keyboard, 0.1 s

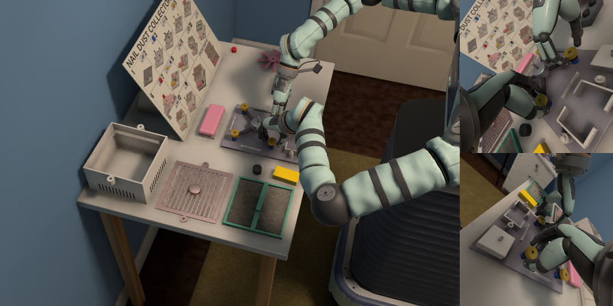R 158 1120 1042, 1 100 2, -45 2 -89, 29, tips 12 18 104, 21 60 105, 6 60 105. L 127 1120 936, 1 100 0, 83 -1 -56, 29, tips 13 -18 104, 20 -60 105, 5 -60 105. Base. Camera 1166, 1 78 62, 100 -1 0

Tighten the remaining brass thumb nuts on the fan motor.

R> d1 w1 q12 x1 index -1 -1 0 L> q12 x1 thumb 0 -1 0
